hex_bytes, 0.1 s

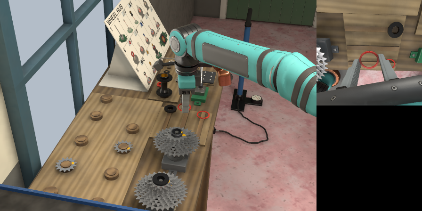R 82 805 1168, 0 100 1, -3 -1 100, 41. Base. Camera 896, 0 57 82, 100 0 0

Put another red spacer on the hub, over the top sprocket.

8386F0790800800800BB1800800800
